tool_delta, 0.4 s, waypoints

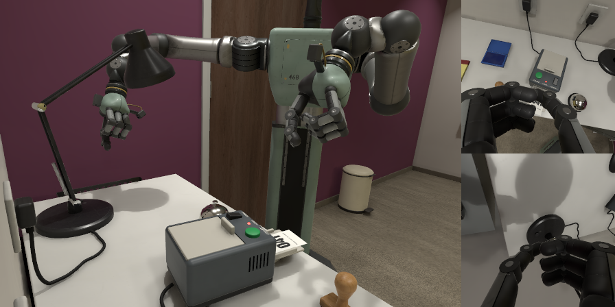R -336 212 801, -2 86 -51, 70 -35 -62, 0, tips 0 0 145, 23 11 108, 0 11 109, -23 11 108. L 120 110 504, -48 76 -44, -70 -3 71, 0, tips 0 0 145, 23 -11 108, 0 -11 108, -23 -11 108. Camera 1160, 1 27 96, 100 -3 0

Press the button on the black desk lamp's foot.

R446507554504499443500t500499499i500500500m500501500r500500500 L500500500t500500500i500500500m500500500r500500500
